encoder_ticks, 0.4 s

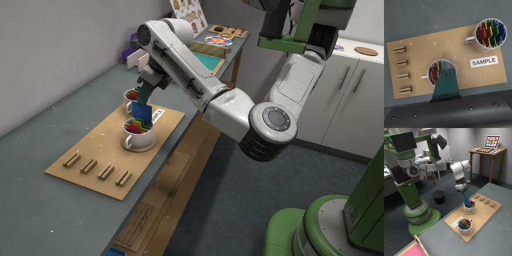R joints -84 74 75 117 -71 -88 155, 758 169 153, 41 -2 -91, -6 -100 0, 2. Torso joints 373. Camera 448 833 579, 18 -79 -58, -96 -28 9
1098,2891,2903,3377,1237,1042,3816,2,373

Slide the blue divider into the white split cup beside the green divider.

1094,2885,2916,3377,1247,1051,3818,0,374
